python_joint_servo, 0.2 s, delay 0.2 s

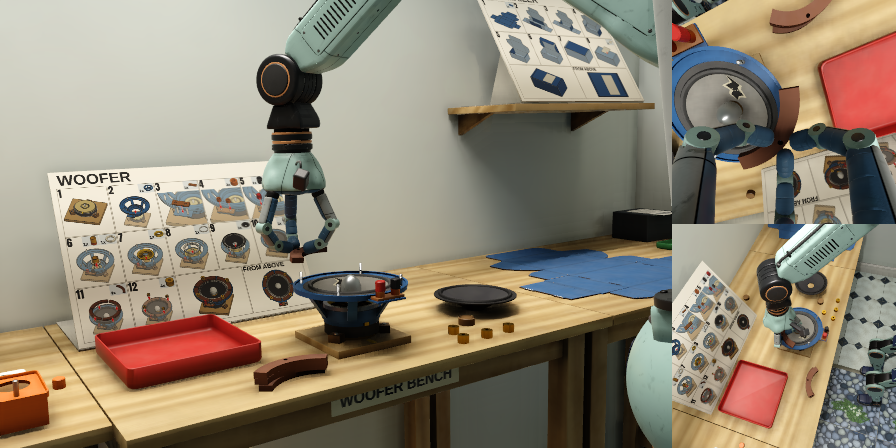R joints -23 37 86 -4 50 -10, 510 217 143, 0 0 -100, 82 58 0, 16, tips 0 -20 133, 12 8 131, -11 8 132. Torso joints 280. Base. Camera -349 746 321, 81 -57 -14, -58 -82 -3
arm.servo_j([-0.395, 0.648, 1.502, -0.072, 0.867, -0.175])
arm.gripper.move(0.016)
arm.move_thumb(0.000, -0.020, 0.133)
arm.move_index(0.012, 0.008, 0.131)
arm.move_middle(-0.011, 0.008, 0.132)
torso.move(0.280)
base.move(0.000, 0.000, 0.000)

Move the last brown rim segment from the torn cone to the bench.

arm.servo_j([-0.566, 0.579, 1.682, -0.104, 0.766, 0.354])
arm.gripper.move(0.001)
arm.move_thumb(0.000, -0.015, 0.131)
arm.move_index(0.013, 0.005, 0.130)
arm.move_middle(-0.011, 0.004, 0.131)
